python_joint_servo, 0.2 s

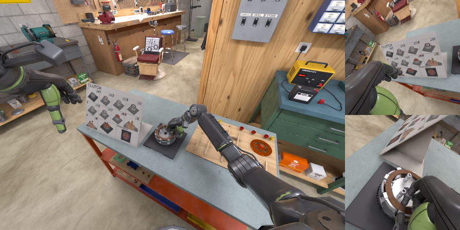R joints 39 18 -23 72 55 -77 -29, 556 -129 72, -15 10 -98, 66 75 -2, 7, tips 18 31 107, 18 61 109, 7 45 62, -10 43 56, -22 41 51. L joints 103 53 -66 122 81 -101 65, 424 193 426, 0 0 -100, -100 0 0, 96, tips 15 12 123, 21 -106 124, 4 -106 125, -13 -107 122, -28 -104 102. Torso joints 462. Base. Camera 105 -18 658, 72 -17 -67, -22 -97 0
right.servo_j([0.673, 0.308, -0.404, 1.262, 0.965, -1.351, -0.511])
right.gripper.move(0.007)
right.move_thumb(0.018, 0.031, 0.107)
right.move_index(0.018, 0.061, 0.109)
right.move_middle(0.007, 0.045, 0.062)
right.move_ring(-0.010, 0.043, 0.056)
right.move_little(-0.022, 0.041, 0.051)
left.servo_j([1.800, 0.923, -1.147, 2.129, 1.406, -1.768, 1.139])
left.gripper.move(0.096)
left.move_thumb(0.015, 0.012, 0.123)
left.move_index(0.021, -0.106, 0.124)
left.move_middle(0.004, -0.106, 0.125)
left.move_ring(-0.013, -0.107, 0.122)
left.move_little(-0.028, -0.104, 0.102)
torso.move(0.462)
base.move(0.000, 0.000, 0.000)

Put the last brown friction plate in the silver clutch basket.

right.servo_j([0.665, 0.303, -0.406, 1.247, 0.962, -1.331, -0.525])
right.gripper.move(0.000)
right.move_thumb(0.018, 0.036, 0.105)
right.move_index(0.020, 0.052, 0.104)
right.move_ring(-0.011, 0.042, 0.056)
right.move_little(-0.021, 0.041, 0.051)
